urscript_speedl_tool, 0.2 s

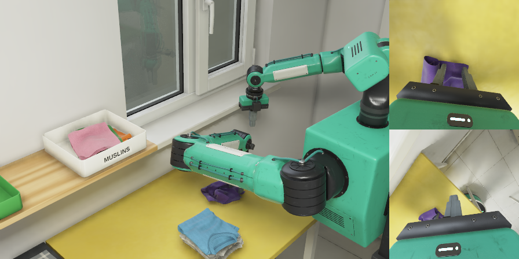R 235 951 1739, -1 100 0, 98 1 21, 0. L 159 1111 1517, -1 100 0, 67 1 -74, 40. Base. Camera 1907, 0 49 87, 100 0 0

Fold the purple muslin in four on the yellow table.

speedl(in_tool([0.000, 0.000, 0.000, 0.00, 0.00, 0.00]), a=5) # right
rq_move(254) # right
speedl(in_tool([0.000, -0.002, 0.012, 0.00, 0.00, 0.00]), a=5) # left
rq_move(163) # left
set_base([0.000, 0.000, 0.00])
